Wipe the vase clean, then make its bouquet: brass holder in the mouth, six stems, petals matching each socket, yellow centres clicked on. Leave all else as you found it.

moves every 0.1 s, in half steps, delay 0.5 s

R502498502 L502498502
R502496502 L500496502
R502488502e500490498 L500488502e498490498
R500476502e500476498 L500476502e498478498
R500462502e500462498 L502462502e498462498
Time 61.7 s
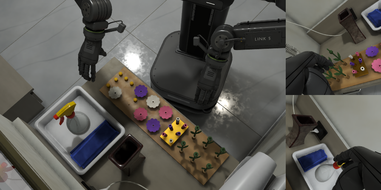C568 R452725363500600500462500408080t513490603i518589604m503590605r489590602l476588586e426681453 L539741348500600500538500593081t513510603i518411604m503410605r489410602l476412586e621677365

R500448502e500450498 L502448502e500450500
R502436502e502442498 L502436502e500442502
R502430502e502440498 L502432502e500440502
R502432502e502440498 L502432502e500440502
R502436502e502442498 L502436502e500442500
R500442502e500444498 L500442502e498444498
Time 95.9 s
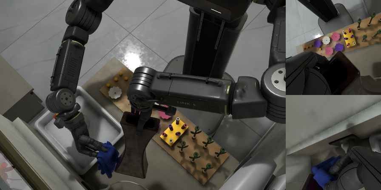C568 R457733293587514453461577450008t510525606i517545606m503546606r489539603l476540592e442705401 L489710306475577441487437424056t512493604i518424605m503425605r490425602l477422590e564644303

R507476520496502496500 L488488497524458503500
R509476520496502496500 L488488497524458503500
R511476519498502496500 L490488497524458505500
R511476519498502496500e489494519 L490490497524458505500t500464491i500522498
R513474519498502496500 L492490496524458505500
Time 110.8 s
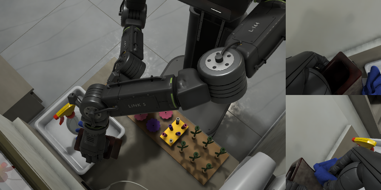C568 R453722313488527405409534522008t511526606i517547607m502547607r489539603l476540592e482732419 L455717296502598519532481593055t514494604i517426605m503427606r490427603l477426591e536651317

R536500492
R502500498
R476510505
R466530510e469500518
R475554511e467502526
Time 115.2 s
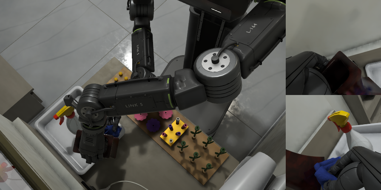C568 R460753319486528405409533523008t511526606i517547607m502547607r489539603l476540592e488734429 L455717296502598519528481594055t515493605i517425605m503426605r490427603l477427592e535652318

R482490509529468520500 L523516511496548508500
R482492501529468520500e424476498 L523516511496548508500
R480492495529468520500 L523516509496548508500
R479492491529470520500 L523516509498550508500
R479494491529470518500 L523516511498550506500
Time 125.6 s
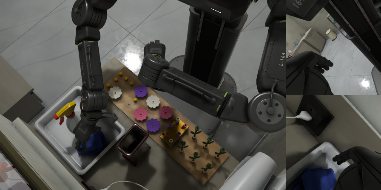C568 R438774314500600500441500419080t513489603i520588605m505590606r492533556l482533550e446711407 L502719367495598518493518402081t513511603i517411604m503410606r489410602l476412586e566680305

L482448503575458510500e556632605
L489458479576452506500e567626621
L500474456578446502500e575616636
L512494433578442498500e582602650
L528520416576438492500e591586661
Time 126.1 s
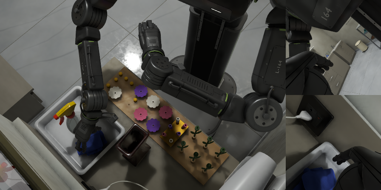C568 R438774314500600500441500419080t513489603i520588605m505590606r492533556l482533550e446711407 L497710379483584552502553415081t513511603i517411604m503410606r489410602l476412586e570699313

L547546407571434486500e595566669
L567572404569432480500e599544675
L589594409565432475500e601520675
L612610418560432469500e599498673
L633620433554436463500e597478667
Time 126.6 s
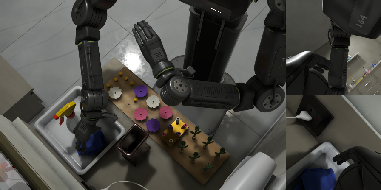C568 R438774314500600500441500419080t513489603i520588605m505590606r492533556l482533550e446711407 L495702373458548577523588458081t513511603i517411604m503410606r489410602l476412586e583724336

L648624450550438459500e592460657
L658620468544444458500e586446644
L665610483540448456500e579434630
L666596497534454456500e570426616
L661582507530460458500e561424601
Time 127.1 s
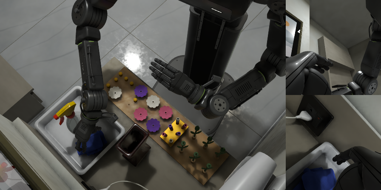C568 R438774314500600500441500419080t513489603i520588605m505590606r492533556l482533550e446711407 L511719353426523564545586521081t513511603i517411604m503410606r489410602l476412586e607732377

L649566516524466461500e553426585
L633552519520472465500
L615538520516478469500
L591526519513484475500
L567516514509488483500
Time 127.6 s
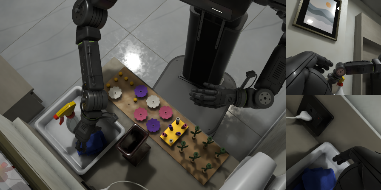C568 R438774314500600500441500419080t513489603i520588605m505590606r492533556l482533550e446711406 L543741347415532542553561560081t513511603i517411604m503410606r489410602l476412586e623719403

L541508510505494490500
L520504507
hold
hold
hold
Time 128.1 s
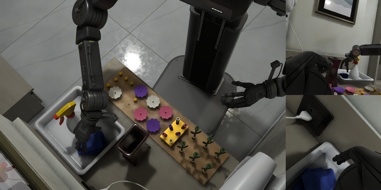C568 R438774314500600500441500419080t513489603i520588605m505590606r492533556l482533550e446711406 L564749350417545534553543573081t513511603i517411604m503410606r489410602l476412586e630709413

hold
hold
L500500500
L498500500
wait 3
R504474504500494500500t500506502i500498501m500498500
R512448505500488500500i500496501m500495500
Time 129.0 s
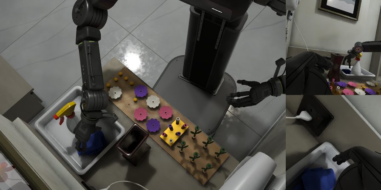C568 R438774314500600500441500419080t513489603i520588605m505590606r492533556l482533550e446711406 L567750350418547533553540575081t513511603i517411604m503410606r489410602l476412586e632706415

R533416510498478500500t500505501
R553398517498468500500t500501500i500499500m500501500e459466526
R575394522500460500500t500506501i500499500m500499500r500500499l500500499
R590398527500452498500t499500500i500500499m500498500l500501500
R600410529502450498500t500504501i500499500
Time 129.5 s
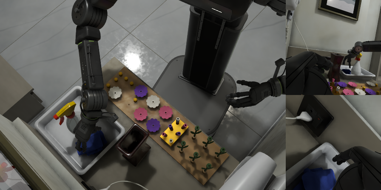C568 R439772314500600500442500419080t513492604i520586605m505589606r492533556l482533550e445711407 L567750350418547533553540575081t513511603i517411604m503410606r489410602l476412586e632706415

R604422527502448498500t500509501i500496501m500495500r500501498l500500498
R608436526502446500500t500498499i500501500m500499500r500500501l500499500
R607448524500446500500r500500501
R609460522500446500500m500502500l500500501
R611472520500448498500
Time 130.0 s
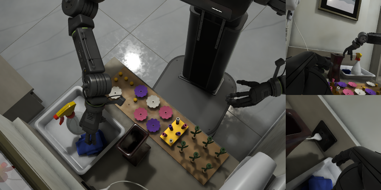C568 R453751318500600499466499406074t513497605i520583605m505584606r492533555l482533550e437704412 L567750350418547533553540575081t513511603i517411604m503410606r489410602l476412586e631706415

R613484518500448498500t500499500
R613496518500448498500e512502467
R615512516500446500500
R613526514500446500500
R611544510500448500500
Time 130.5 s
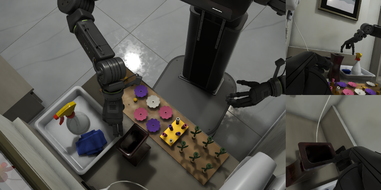C568 R474741322500600499502499400075t512496604i520584605m505584606r492534555l482533550e436702411 L567750350418547533553540575081t513511603i517411604m503410606r489410602l476412586e632706415

R606562506500448498500
R600584505502450498500
R592600501500450498500
R576612500500454500500
R558616499498460500500
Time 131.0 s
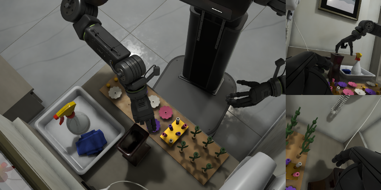C568 R497744324500600499538500407076t512495604i520584605m505584606r492534556l482533550e440704403 L567750350418547533553540575081t513511603i517411604m503410606r489410602l476412586e632706415

R536604498498470500500
R518584501
R506552502500492500500
R500526502
hold
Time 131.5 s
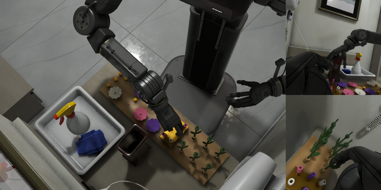C568 R515763324500600500566500425076t512495604i520584605m505584606r492534556l482533550e450710396 L567750350418547533553540575081t513511603i517411604m503410606r489410602l476412586e632706415

hold
hold
hold
hold
hold
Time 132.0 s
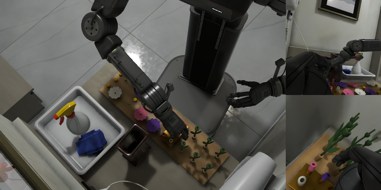C568 R517774323500600500572500430076t512495604i520584605m505584606r492534556l482533550e454712395 L567750350418547533553540575081t513511603i517411604m503410606r489410602l476412586e632706415

R498498502
hold
R498500502
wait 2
R496514504t500504500i500495500m500496500
R494530504
R494546504t500503501i500499500m500499500
R496554504t500512501i500496501m500495500r500500499l501500499
R496552502t500503500i500499500m500499500r500501500l501500500
R498546502t500511500i500494500m500494500r500500499l500500499
R498530502t501517499i500490500m500491499r500500497l500500498
